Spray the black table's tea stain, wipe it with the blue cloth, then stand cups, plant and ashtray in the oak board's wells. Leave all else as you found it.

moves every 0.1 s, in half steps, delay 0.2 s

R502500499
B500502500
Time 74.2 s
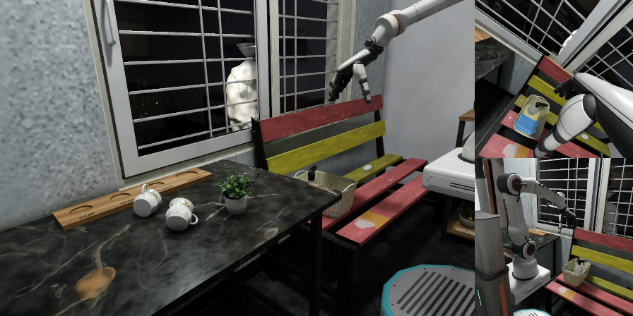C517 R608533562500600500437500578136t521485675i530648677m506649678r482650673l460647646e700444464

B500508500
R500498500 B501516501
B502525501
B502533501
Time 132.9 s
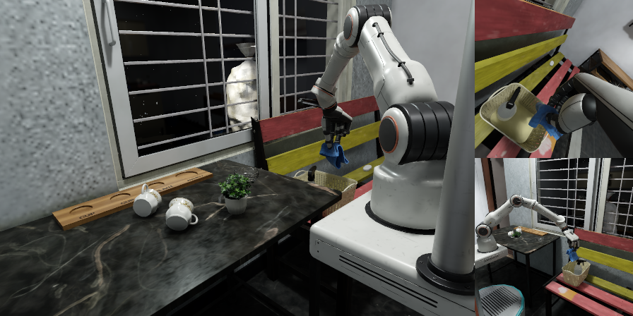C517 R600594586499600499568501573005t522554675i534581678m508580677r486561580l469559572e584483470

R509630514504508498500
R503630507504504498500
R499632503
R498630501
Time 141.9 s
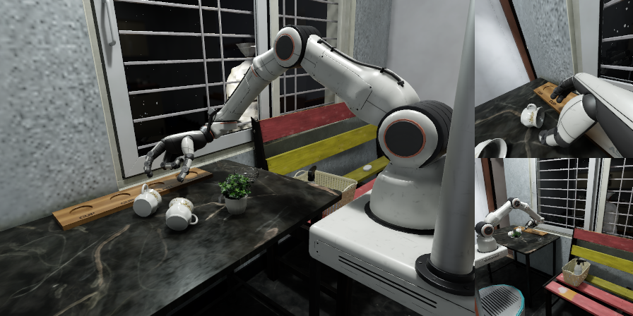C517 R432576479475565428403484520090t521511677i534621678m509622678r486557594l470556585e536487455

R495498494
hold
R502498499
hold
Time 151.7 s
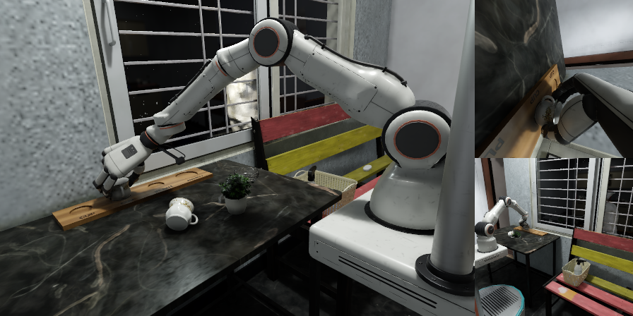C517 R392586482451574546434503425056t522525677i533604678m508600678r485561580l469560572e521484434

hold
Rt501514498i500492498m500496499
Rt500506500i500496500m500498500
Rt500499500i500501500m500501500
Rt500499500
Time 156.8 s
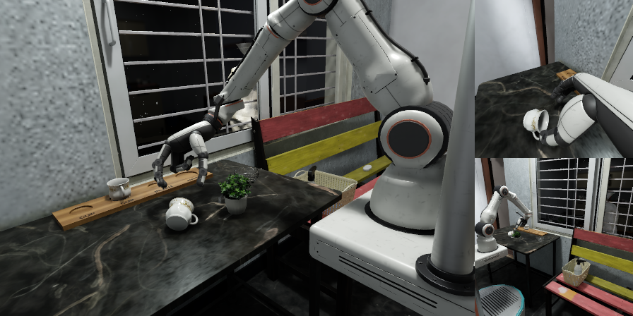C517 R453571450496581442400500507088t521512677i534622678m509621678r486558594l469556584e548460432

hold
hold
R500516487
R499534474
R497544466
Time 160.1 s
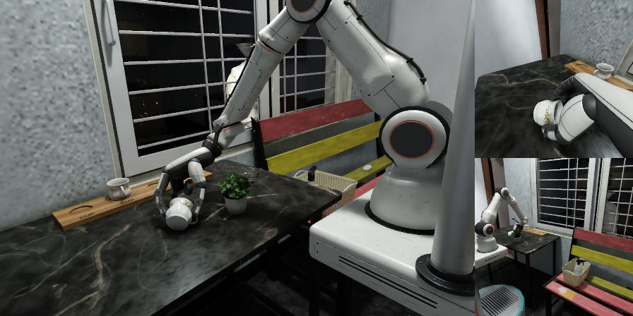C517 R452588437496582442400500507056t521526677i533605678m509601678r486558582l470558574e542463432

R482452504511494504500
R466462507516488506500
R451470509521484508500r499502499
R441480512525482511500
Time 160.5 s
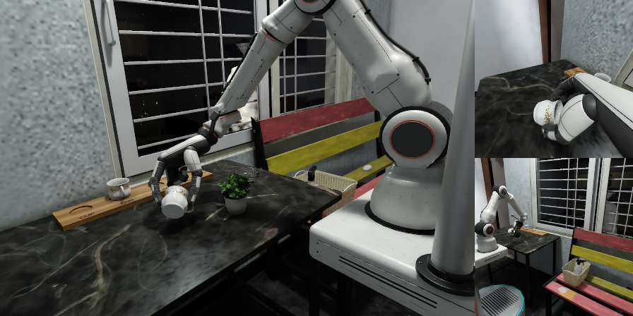C517 R449579438496585447400497503056t521526677i533605678m509601678r486560580l469559572e545459428

R435486512528482513500
R432490514528482513500
R432490514530480513500
R432490516530480513500
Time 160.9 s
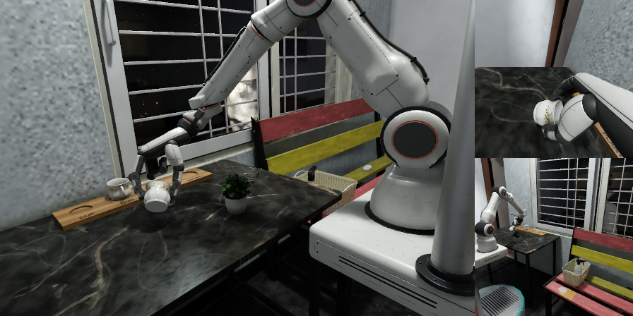C517 R433576442495594466402490486056t521526677i533605678m509601678r485561579l469560572e539462427

R433490513529482515500
R433492513529482515500
R432492514531482514500
R434492515528482513500
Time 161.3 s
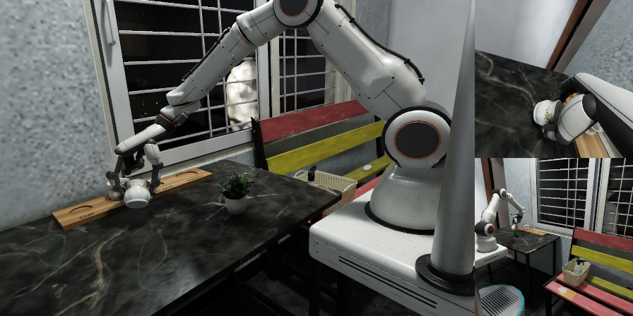C517 R419575446491598485406486470056t521526677i533605678m509601678r485561580l469560572e534466426

R434492515528480513500
R432494516531480514500
R432494516531482514500
R434494515529482515500
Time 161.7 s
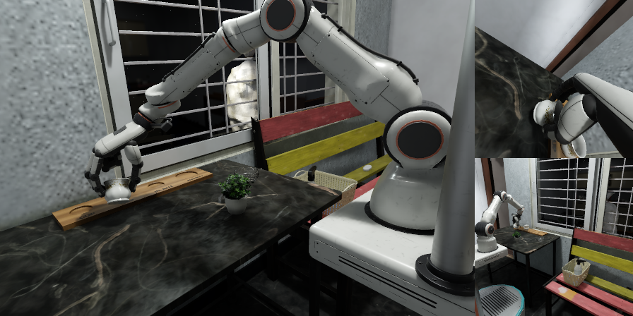C517 R403574450483598504413487453056t521526677i534605678m509601678r485561580l469560572e527472426

R434494515529480515500
R435496517529480515500
R434496515529482515500
R439500515526482514500
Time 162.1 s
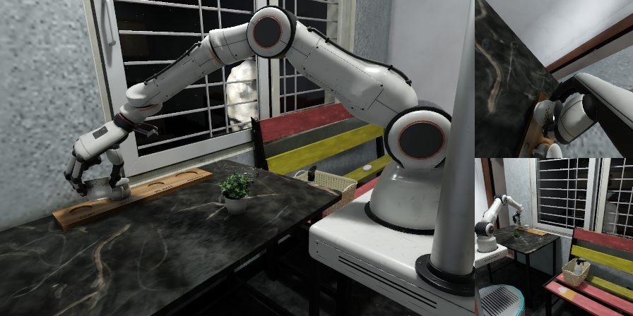C517 R385573455470592525423492436056t521526677i534605678m509601678r485561580l469560572e517482426

R443504515526482512500
R457516511520486510500
R469524505515490509500
R485528505
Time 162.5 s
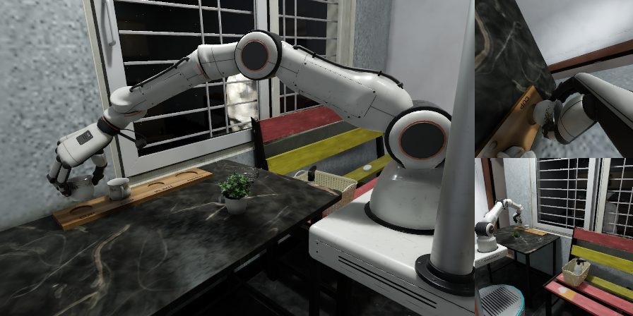C517 R372574459459584536432499426056t521526676i534605678m509601678r485561580l469560572e511493426

R495526503503498503500
R501516502
R503508501501500502500
hold
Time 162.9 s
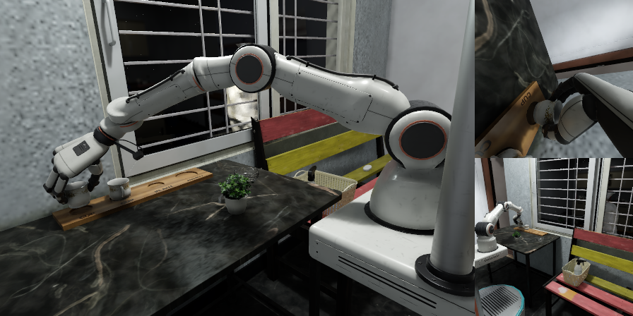C517 R369580459456581539434501424056t521526677i534605678m509601678r485561580l469560572e509498426

hold
hold
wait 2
R502502499501500502500
R503506501
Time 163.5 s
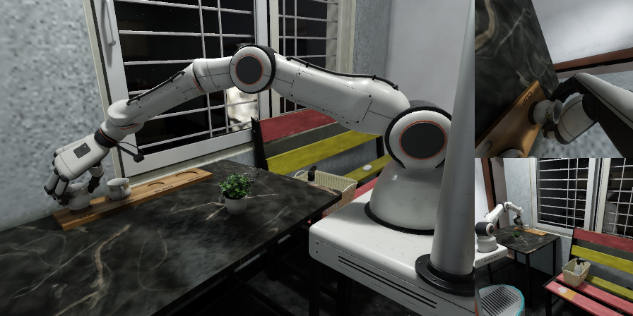C517 R369581460456581539434500425056t521526677i534605678m509601678r485561580l469560572e509498426

R503508503500500504500
R504508505
R503506503
R504506498
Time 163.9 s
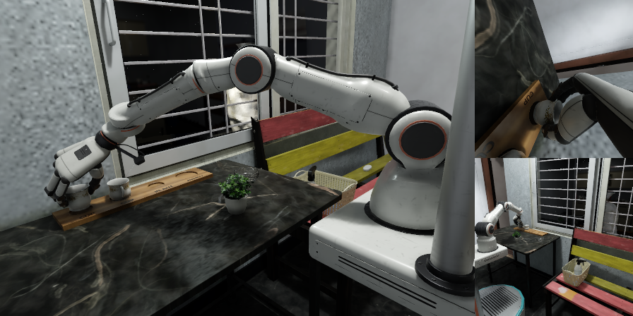C517 R369583460454580539434499425056t521526677i534605678m509601678r485561580l469560572e509498427

R504506498
R502506499
R502506499
R502506499
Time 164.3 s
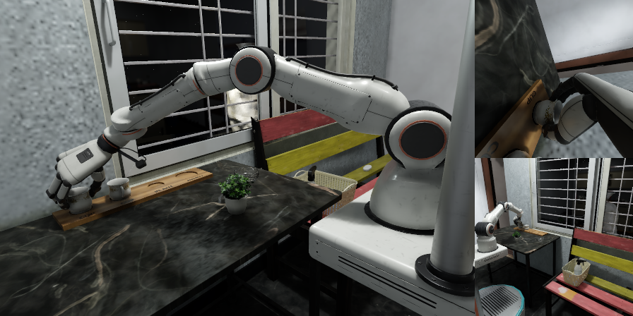C517 R369584460454580539434499425056t521526677i534605678m509601678r485561580l469560572e509498427

R504506498
R504504500
hold
R502496499
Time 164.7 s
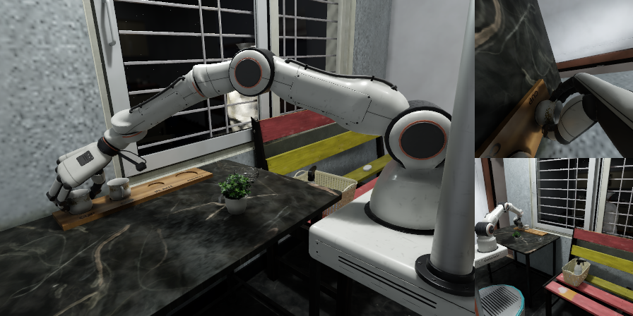C517 R369586460454580539434499425056t521526676i533605678m509601678r485561580l469560572e508499427

hold
hold
hold
hold
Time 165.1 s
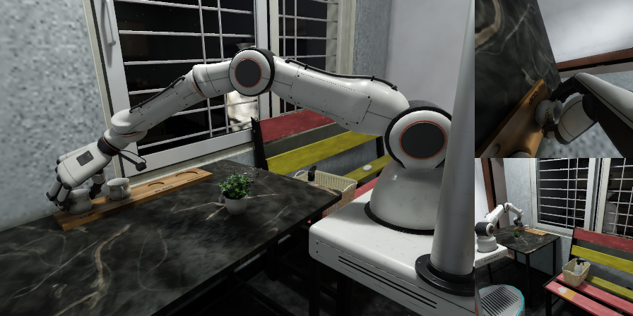C517 R369586460454580539434499425056t521526676i533605678m509601678r485561580l469560572e508499427

hold
R504498500t501509499i500495500m500496499
Rt500501500i500499500m500499500
Rt500499500i500501500m500501500
Rt500499500i500501500m500502500
Rt500498500i500502500m500502500
Rt500498500i500503500m500503500
Rt500493500i500508500m500511500r500499502l500499502
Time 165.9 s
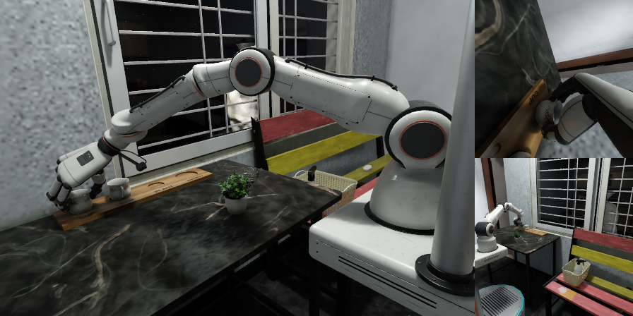C517 R369586460454580539434499425060t521524677i534608678m509603678r485561580l469560572e509499427

Rt500491500i500510500m500514500r500500505l501497508
Rt500494500i500506500r500498505l501498505
Rr500497509l502497505
Rl501498504
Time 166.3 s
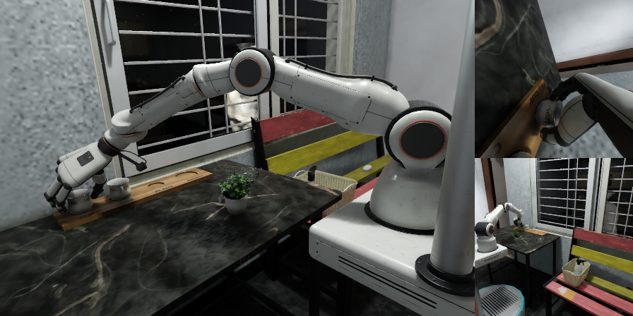C517 R369586460454580539434499425079t521516677i534617678m509615678r485561584l469557577e508499427

Rr500501505l501498504
Rr500500503
Rl501500502
Rr500499502
